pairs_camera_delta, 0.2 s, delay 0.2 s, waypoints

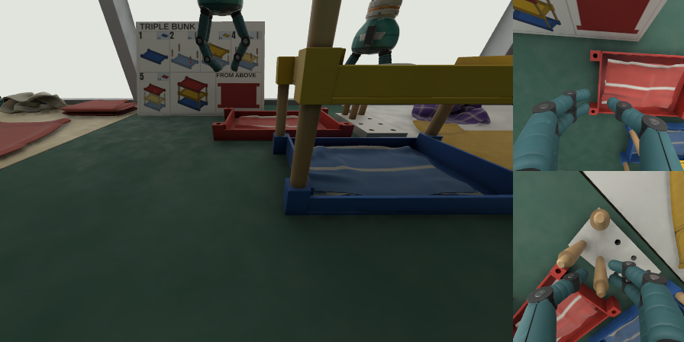R 266 -202 447, 0 85 53, 71 38 -59, 29, tips 0 -24 145, 12 22 147, -12 23 147. L -73 -249 397, 0 85 53, 100 0 0, 24, tips 0 21 146, 12 -20 147, -12 -20 147. Base. Head 0 32. Camera 147, 0 -85 -53

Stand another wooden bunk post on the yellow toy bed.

R: position x=+0 y=+0 z=+0 grip=-12 thumb thumb_x=+0 thumb_y=+7 thumb_z=+0 index index_x=+0 index_y=-8 index_z=+0 middle middle_x=+0 middle_y=-9 middle_z=+0 | L: position x=+1 y=+0 z=+0 grip=+1 thumb thumb_x=+0 thumb_y=+0 thumb_z=+0 index index_x=+0 index_y=+0 index_z=+0 middle middle_x=+0 middle_y=+0 middle_z=+0 | base forward=+0 left=+0 turn_left=+0.0
